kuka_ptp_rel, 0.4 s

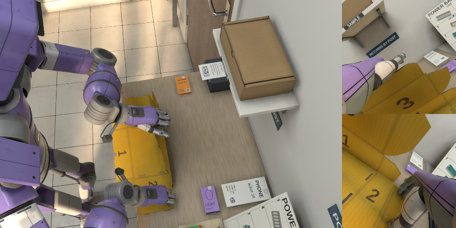R joints 50 62 -76 124 13 -63 78, 380 -199 17, 0 1 -100, 100 0 0, 62, tips 14 8 124, 21 86 125, 4 85 125, -12 86 122. L joints 61 16 -68 128 1 -111 69, 412 -24 201, 27 -1 -96, -96 1 -27, 0, tips 65 -96 80, 22 -66 96, 4 -68 102, -13 -64 97. Torso joints 511. Base. Camera 392 -522 1214, 7 47 -88, 98 -18 -2

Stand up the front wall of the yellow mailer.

R: PTP_REL {A1 0.05, A2 -0.06, A3 0.01, A4 -0.04, A5 0.06, A6 -0.04, A7 -0.05}
R: GRIP(60.8)
R: SET_thumb({thumb_x 0.2, thumb_y 1.1, thumb_z -0.3})
L: PTP_REL {A1 -19.73, A2 -6.07, A3 4.08, A4 7.37, A5 -21.20, A6 -2.77, A7 -15.56}
